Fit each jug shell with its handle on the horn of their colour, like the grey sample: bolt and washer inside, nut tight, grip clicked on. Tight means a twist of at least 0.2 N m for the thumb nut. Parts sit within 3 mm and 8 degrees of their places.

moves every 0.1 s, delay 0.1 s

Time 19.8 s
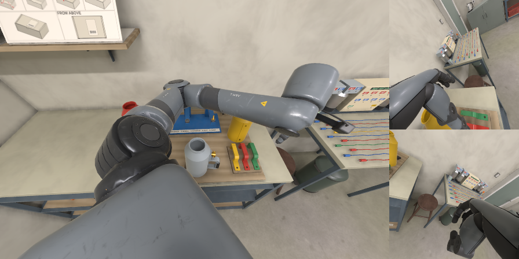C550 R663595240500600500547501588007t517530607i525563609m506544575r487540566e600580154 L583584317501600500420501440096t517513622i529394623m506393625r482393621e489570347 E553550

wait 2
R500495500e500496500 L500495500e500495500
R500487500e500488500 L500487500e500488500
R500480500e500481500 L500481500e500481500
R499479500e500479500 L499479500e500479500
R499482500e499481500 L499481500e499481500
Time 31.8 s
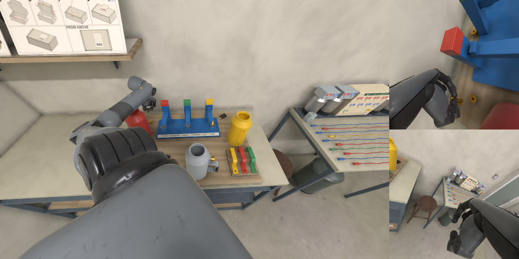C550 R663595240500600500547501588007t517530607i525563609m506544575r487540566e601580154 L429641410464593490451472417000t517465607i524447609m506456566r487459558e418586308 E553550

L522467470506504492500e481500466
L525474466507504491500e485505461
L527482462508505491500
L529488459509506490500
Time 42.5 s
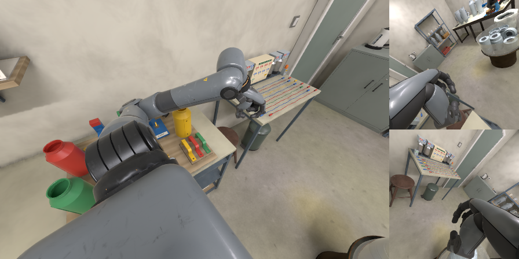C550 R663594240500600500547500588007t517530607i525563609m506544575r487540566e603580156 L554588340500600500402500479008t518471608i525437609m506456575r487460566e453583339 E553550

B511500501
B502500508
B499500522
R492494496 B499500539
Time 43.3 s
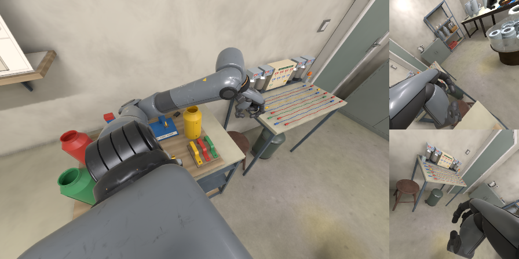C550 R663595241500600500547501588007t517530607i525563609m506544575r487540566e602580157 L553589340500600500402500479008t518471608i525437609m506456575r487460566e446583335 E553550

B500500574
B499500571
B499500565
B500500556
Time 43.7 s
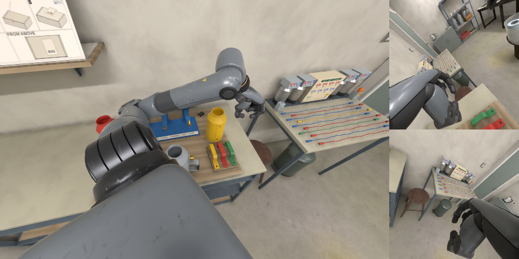C550 R663595241500600500547501588007t517530607i525563609m506544575r487540566e603580157 L553589340500600500402500479008t518471608i525437609m506456575r487460566e447584335 E553550

B501500543
B500500529
R501500498 B500500513
R500499496 L501499498
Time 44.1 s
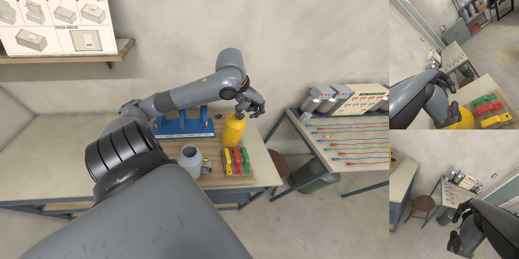C550 R663595241500600499547501588007t517530607i525563609m506544575r487540566e601580154 L553589340500600500402500479008t518471608i525437609m506456575r487460566e449584336 E553550

hold
hold
hold
hold
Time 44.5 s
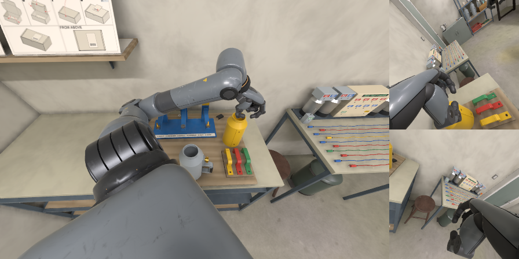C550 R663595240500600500547500588007t517530607i525563609m506544575r487540566e600580154 L554589340500600500402500479008t518471608i525437609m506456575r487460566e450583337 E553550

hold
hold
hold
hold
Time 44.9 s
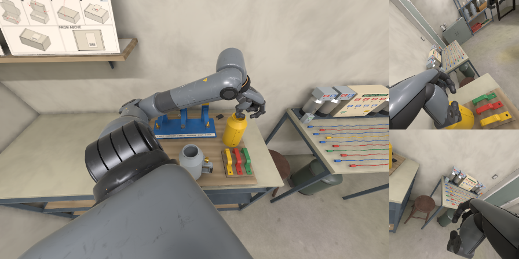C550 R663595240500600500547501588007t517530607i525563609m506544575r487540566e601580154 L554589340500600500402500479008t518471608i525437609m506456575r487460566e450583337 E553550

hold
hold
hold
R500499500e502503501 L500499500e502503502
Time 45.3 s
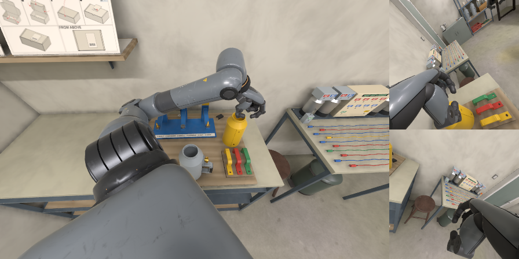C550 R663595240500600500547501588007t517530607i525563609m506544575r487540566e601580154 L554589340500600500402500479008t518471608i525437609m506456575r487460566e450583337 E553550

Re503505501 Le504506503
Re503507501 Le504507504
Re503507502 Le504507504
Re504508502 Le505508505
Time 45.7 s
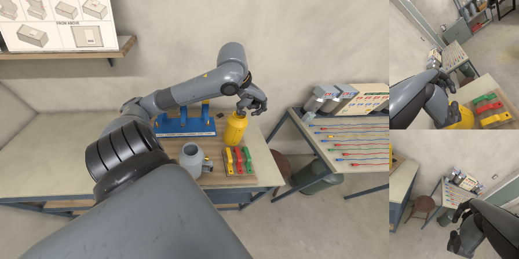C550 R663591240500600500547501588007t517530607i525563609m506544575r487540566e602578155 L554584340500600500402500479008t518471608i525437609m506456575r487460566e451582338 E553550

R499499500e504509502 Le506509506
Re505510503 Le507511506
Re505511503 Le508511506
Re505511504 Le509511507
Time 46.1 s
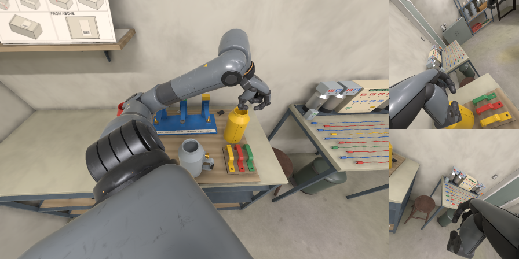C550 R663583240500600500547500588007t517530607i525563609m506544575r487540566e604575156 L554577340500600500402500479008t518471608i525437609m506456575r487460566e454579341 E553550

Re506512504 Le509511507
Re506512504 Le509511507
Re506512505 Le509511507
Re506512505 Le509510506
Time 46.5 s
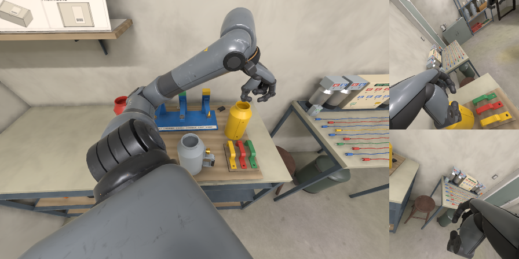C550 R663573240500600500547500588007t517530607i525563609m506544575r487540566e606570158 L554567340500600500402500480008t518471608i525437609m506456575r487460566e458574344 E553550

Re505511505 L500500501e509509506
R500500499e505511505 Le509509506
Re505512505 Le509509506
Re505512506 Le510509505
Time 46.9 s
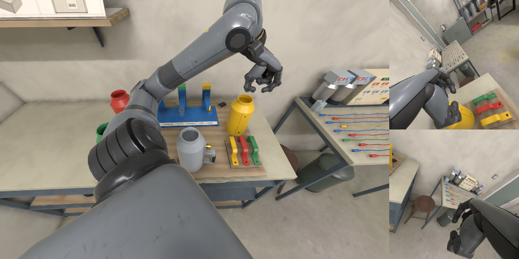C550 R663564240500600500547501588007t517530607i525563609m506544575r487540566e608566160 L554558340500600500402500480008t518471608i525437609m506456575r487460566e462569346 E553550

Re505510506 Le509508505
Re504509505 Le508507504
Re504509505 Le507506503
Re503507504 L500500500e506505503
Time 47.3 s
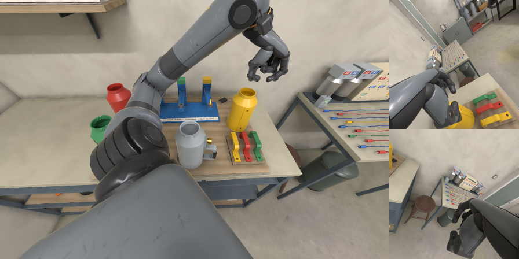C550 R663556240500600500546501589007t517530607i525563609m506544575r487540566e610562162 L554549340500600500402500480008t518471608i525437609m506456575r487460566e465564348 E553550

Re503507504 Le506505502
Re502506503 Le505505502
R500501500 L500501500
Re501504502 Le502503501
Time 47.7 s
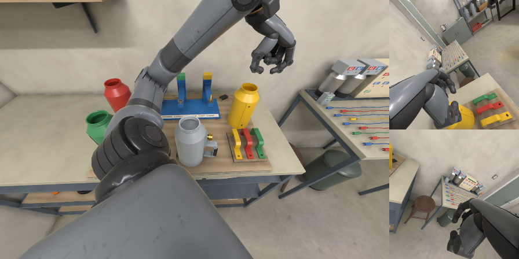C550 R663551240500600500546501589007t517530607i525563609m506544575r487540566e611559164 L554544340500600500402500480008t518471608i525437609m506456575r487460566e467560349 E553550

hold
hold
hold
hold
L498502506t500501500i500499500e492496499
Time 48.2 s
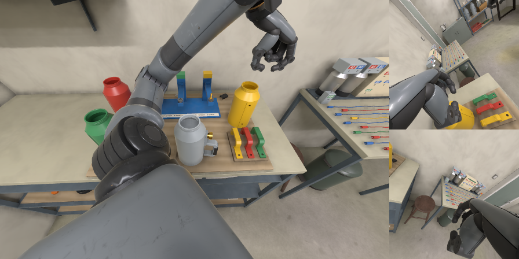C550 R663550240500600500546501589007t517530607i525563609m506544575r487540566e612558164 L554543340500600500402500480008t518471608i525437609m506456575r487460566e467560349 E553550

L495504513500500501500e483491498
L489509525500499502500
L485513536499499503500
L483517544499500503500
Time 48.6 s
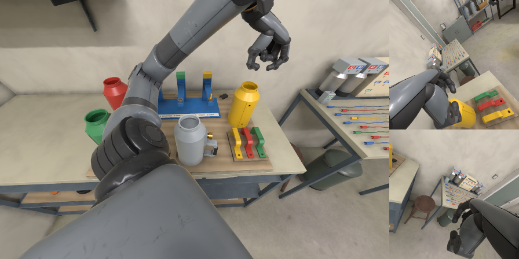C550 R663550240500600500546501589007t517530607i525563609m506544575r487540566e612559164 L550546348498600500402498479009t517471608i526436609m506456575r487460566e460559348 E553550

L482519548499500504500
L481520549500500504500
L481520548500500504500
L481520548500500504500
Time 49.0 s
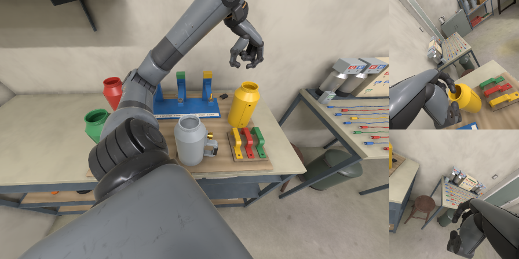C550 R663550240500600500546501589007t517530607i525563609m506544575r487540566e611559164 L542554368493600498402493479009t517471608i526436609m506456575r487460566e456563346 E553550

L481519549500499504500
L481520549500499504500
L481520548500500503500
L481520548500500503500
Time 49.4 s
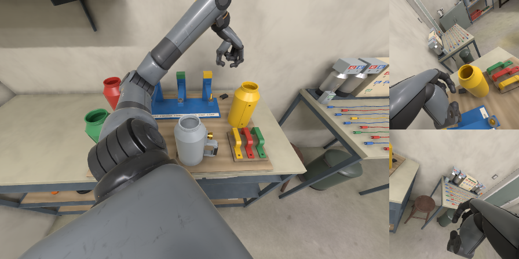C550 R663550240500600500546501589007t517530607i525563609m506544575r487540566e612559164 L534563389487599497403487479009t517471608i526436609m506456575r487460566e456562346 E553550

L481520549500500504500
L481520549500499504500
L482521548500499504500
L484524545500500503500
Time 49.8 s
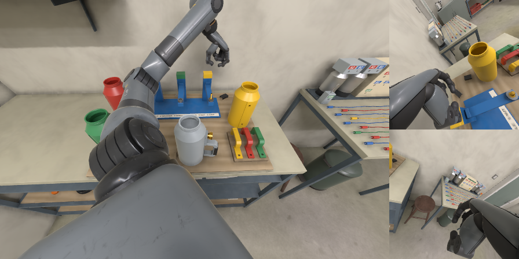C550 R663550240500600500546500589007t517530607i525563609m506544575r487540566e612559164 L525572410482598495404482478009t517472608i526436609m506456575r487460566e462560348 E553550

L485529540500500503500
L489537531
L493545521501500502500
L496551513
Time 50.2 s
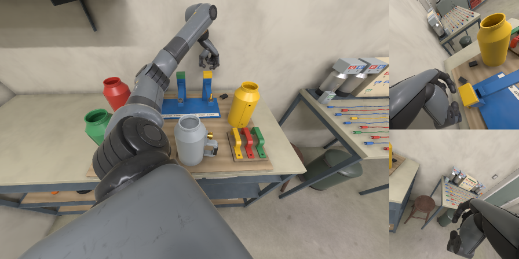C550 R663550240500600500546501589007t517530607i525563609m506544575r487540566e611559164 L519587425479598494405478479009t517472608i526436609m506456575r487460566e470560349 E553550

L497553508
L498552505
L498546504
L499533503
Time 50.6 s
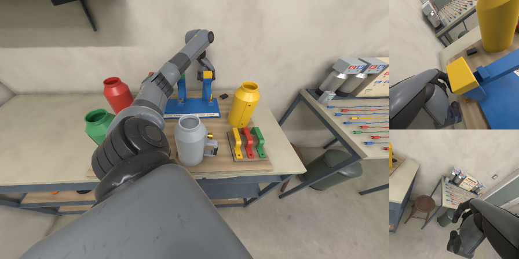C550 R663550240500600500546501589007t517530607i525563609m506544575r487540566e612559164 L518609429478597495405477479009t517472608i526436609m506456575r487460566e472568348 E553550

R500500499 L500521502
L500509501500500501500
hold
L500499500
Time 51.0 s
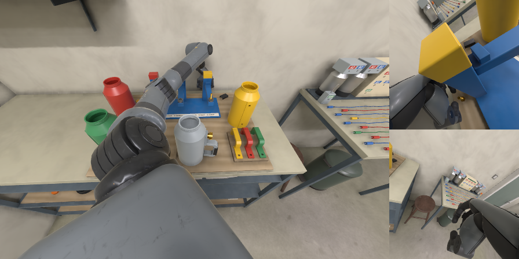C550 R663550240500600500546501589007t517530607i525563609m506544575r487540566e611559164 L518617430477597494405476479009t517472608i526436609m506456575r487460566e473569348 E553550

hold
L500500500
L500502500
L501505500
L501510500501500499500
